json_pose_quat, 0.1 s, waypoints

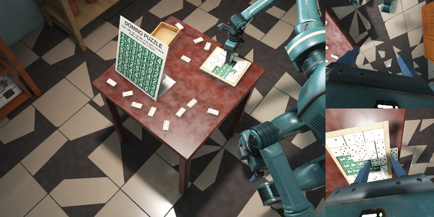R 232 -470 765, -1 0 -100, -68 -74 0, 58. L 395 131 960, 0 0 -100, 0 100 0, 110. Base. Camera 690 407 1879, -6 -50 -86, -98 18 -4
{"right": {"position": [0.232, -0.470, 0.765], "rotation": [0.001, -0.932, 0.362, 0.004], "gripper": 0.058}, "left": {"position": [0.395, 0.131, 0.960], "rotation": [0.000, 0.000, -1.000, 0.000], "gripper": 0.110}, "base": [0.000, 0.000, 0.000]}

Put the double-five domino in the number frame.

{"right": {"position": [0.219, -0.481, 0.771], "rotation": [0.000, -0.994, 0.108, 0.004], "gripper": 0.099}, "base": [0.000, 0.000, -0.001]}
